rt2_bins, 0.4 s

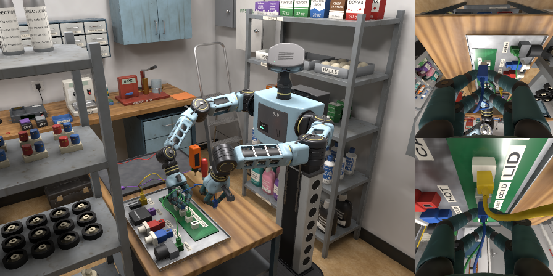R 587 14 75, -3 59 -81, -100 -3 2, 10, tips 19 -14 129, 19 12 130, -19 5 129, -19 -4 129. L 581 226 224, -5 -43 -90, 100 -2 -5, 10, tips 18 11 130, 19 -15 131, -19 -5 130, -19 4 130. Base. Camera 1096 1060 884, -47 -78 -40, -85 52 -2

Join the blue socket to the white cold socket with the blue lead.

0 127 128 121 129 127 128 255 128 131 125 128 125 121 128 126 122 128 131 121 128 128 128 128 128 128 255 128 128 128 128 128 128 128 128 128 128 128 128 128 128 128
